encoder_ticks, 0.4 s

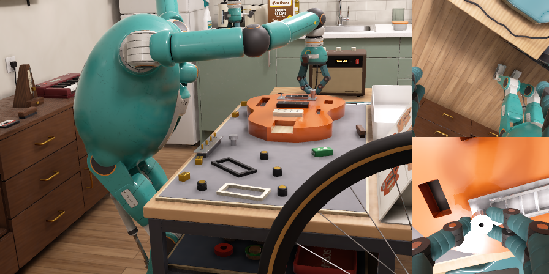R joints 112 26 -66 59 87 -98 -101, 585 12 946, 1 0 -100, -93 38 -1, 13, tips 0 -17 145, 12 14 146, -12 13 146. L joints 75 139 -48 122 -54 85 -57, 289 452 1055, 0 0 -100, 34 -94 0, 126, tips 0 75 145, 12 -74 147, -12 -74 147. Torso joints 419. Base. Camera 468 -1771 1324, -14 95 -29, 99 13 -4
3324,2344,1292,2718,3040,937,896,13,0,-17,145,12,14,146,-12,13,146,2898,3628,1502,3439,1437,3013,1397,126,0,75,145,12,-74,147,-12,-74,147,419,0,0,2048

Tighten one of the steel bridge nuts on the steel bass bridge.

3322,2343,1297,2717,3037,936,1426,0,0,7,133,12,-3,138,-12,-6,137,2897,3628,1501,3439,1436,3012,1396,126,0,75,145,12,-74,147,-12,-74,147,420,0,0,2048
